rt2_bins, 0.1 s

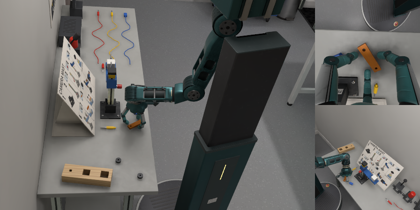R 259 237 16, 0 0 -100, -73 68 0, 55, tips 0 -35 153, 31 18 153, -32 18 153. Base. Camera -960 754 1360, 66 -33 -68, -35 -93 12

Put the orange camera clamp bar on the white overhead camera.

0 128 128 128 128 128 128 178 128 130 128 127 128 128 129 127 128 128 128 128
